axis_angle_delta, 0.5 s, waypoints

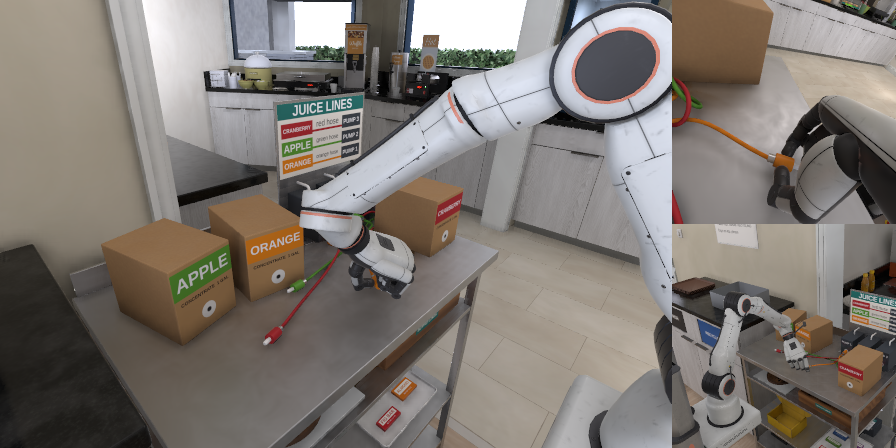R 577 -54 10, 23 -17 -96, -58 -82 1, 4, tips 25 48 154, 25 83 156, 9 64 89, -15 61 79, -31 59 72. Base. Camera 172 521 504, 62 -66 -44, -72 -69 2

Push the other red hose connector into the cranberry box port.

position: 0.6 3.0 -1.3; rotation: 0.09 0.01 -1.00 5.9; gripper: 0.0; thumb: 0.1 1.0 -0.4; index: 0.2 -1.0 -0.5; middle: 0.0 0.0 0.0; ring: 0.0 0.1 0.0; little: 0.1 0.0 0.0
base: 0.0 0.0 0.1
